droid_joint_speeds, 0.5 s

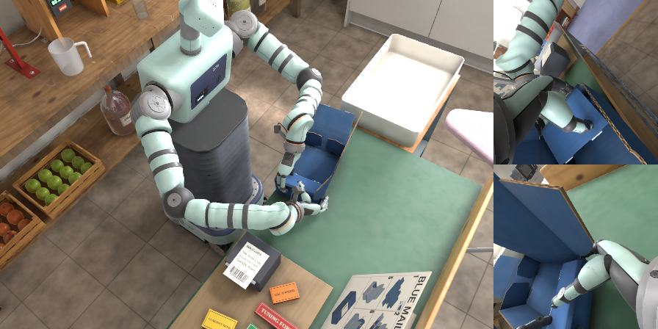R joints 67 50 -47 71 138 -69 62, 602 -103 77, -43 85 -30, 82 24 -52, 81, tips 13 -11 103, 18 89 104, 4 90 105. L joints 76 18 -47 88 88 -88 14, 510 -107 61, 14 3 -99, -16 99 1, 52, tips 12 -7 104, 18 -72 106, 4 -72 105. Torso joints 189. Base. Camera 884 -719 1175, -38 43 -82, 80 59 -6

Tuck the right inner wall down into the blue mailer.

[0.00, 0.00, 0.00, 0.00, 0.00, 0.00, 0.00, 0.00, 0.000, 0.000, 0.000, 0.000, 0.000, 0.000, 0.000, 0.000, 0.000, -0.04, -0.04, -0.02, -0.06, -0.07, 0.06, -0.06, 0.52, 0.000, -0.014, -0.001, 0.000, 0.012, -0.001, 0.000, 0.008, -0.002, 0.000, 0.000, 0.000, 0.000]
